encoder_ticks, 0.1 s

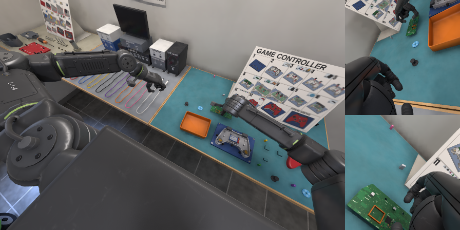R joints 63 26 -85 96 26 -74 78, 560 -41 33, 5 0 -100, 100 -1 5, 20, tips 13 17 91, 14 62 91, 5 36 62, -9 34 55, -18 33 50. L joints 97 85 -111 118 99 -43 -25, 432 300 123, 0 0 -100, -64 77 0, 12, tips 14 -22 90, 14 -57 92, 6 -37 63, -9 -34 56, -18 -33 50. Torso joints 759. Base. Head 29 59. Camera 113 34 564, 45 25 -86, 48 -88 0
2765,2340,1079,3139,2344,1204,2934,20,13,17,91,14,62,91,5,36,62,-9,34,55,-18,33,50,3152,3019,789,3392,3172,1563,1766,12,14,-22,90,14,-57,92,6,-37,63,-9,-34,56,-18,-33,50,759,0,0,2048,2375,2715

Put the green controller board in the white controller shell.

2761,2337,1076,3133,2337,1209,2935,23,14,13,91,14,65,91,5,36,62,-9,34,55,-18,33,49,3152,3019,789,3392,3173,1563,1766,12,14,-22,90,15,-57,91,6,-37,62,-9,-34,56,-18,-33,50,759,0,0,2048,2375,2715
